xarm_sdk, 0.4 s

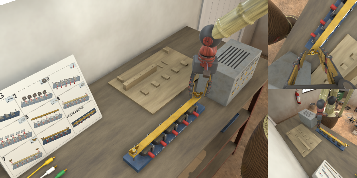R 422 185 950, 0 0 -100, 67 75 0, 48. Base. Camera -99 910 1740, 60 -44 -67, -59 -81 0
arm.set_servo_cartesian([421.7, 185.5, 949.6, -179.9, 0.1, 138.3])
arm.set_gripper_position(311)
base.move(0.0, 0.0, 0.0)

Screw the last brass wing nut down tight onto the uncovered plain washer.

arm.set_servo_cartesian([422.3, 184.8, 949.8, -179.8, -0.1, 190.6])
base.move(0.0, 0.1, 0.0)
